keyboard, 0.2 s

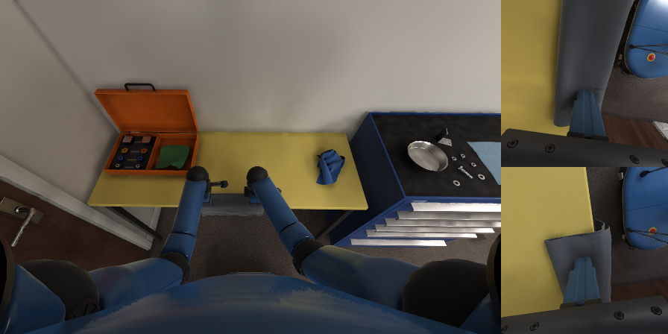R 16 872 376, -4 100 0, 0 0 -100, 0. L -191 872 377, 0 100 0, 0 0 -100, 0. Base. Head 0 57. Camera 887, 0 84 54, 100 0 0

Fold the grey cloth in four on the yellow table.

-
